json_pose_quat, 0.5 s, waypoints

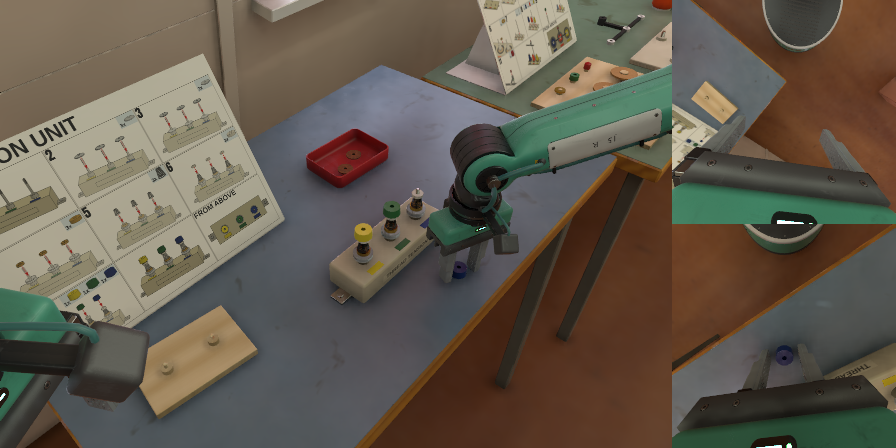R 291 -537 16, 1 0 -100, 78 63 1, 41. L 537 -40 306, 0 0 -100, 0 100 0, 110. Base. Camera 326 34 636, 20 -70 -69, -97 -24 -3
{"right": {"position": [0.291, -0.537, 0.016], "rotation": [0.006, 0.431, 0.902, 0.000], "gripper": 0.041}, "left": {"position": [0.537, -0.040, 0.306], "rotation": [0.001, 0.000, -1.000, -0.001], "gripper": 0.110}, "base": [0.000, 0.000, 0.000]}

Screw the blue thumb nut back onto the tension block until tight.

{"right": {"position": [0.292, -0.536, 0.012], "rotation": [0.005, 0.431, 0.902, 0.000], "gripper": 0.019}}
